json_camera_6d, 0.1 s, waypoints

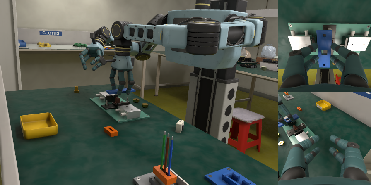R -230 -126 1094, -18 78 -61, -98 -11 15, 25, tips 19 -21 131, 19 21 131, -19 21 131, -19 -21 131. L -70 -11 921, -6 96 26, -51 -26 82, 28, tips 18 21 131, 19 -23 131, -19 -23 131, -19 22 130. Base. Camera 319, 6 -96 -27
{"right": {"position": [-0.230, -0.126, 1.094], "rotation": [-0.052, -0.622, -0.781, -0.983, -0.106, 0.150], "gripper": 0.025, "thumb": [0.019, -0.021, 0.131], "index": [0.019, 0.021, 0.131], "middle": [-0.019, 0.021, 0.131], "ring": [-0.019, -0.021, 0.131]}, "left": {"position": [-0.070, -0.011, 0.921], "rotation": [-0.860, 0.083, -0.503, -0.506, -0.259, 0.823], "gripper": 0.028, "thumb": [0.018, 0.021, 0.131], "index": [0.019, -0.023, 0.131], "middle": [-0.019, -0.023, 0.131], "ring": [-0.019, 0.022, 0.130]}, "base": [0.000, 0.000, 0.000]}

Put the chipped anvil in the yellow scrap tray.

{"right": {"position": [-0.179, -0.099, 1.037], "rotation": [0.089, -0.600, -0.795, -0.996, -0.052, -0.072], "gripper": 0.025, "thumb": [0.019, -0.021, 0.131], "index": [0.019, 0.021, 0.131], "middle": [-0.019, 0.021, 0.131], "ring": [-0.019, -0.021, 0.131]}, "left": {"position": [-0.013, -0.001, 0.862], "rotation": [-0.859, 0.085, -0.505, -0.509, -0.254, 0.823], "gripper": 0.013, "thumb": [0.018, 0.006, 0.125], "index": [0.019, 0.003, 0.121], "middle": [-0.019, 0.002, 0.121], "ring": [-0.019, -0.001, 0.122]}, "base": [0.000, 0.000, 0.000]}
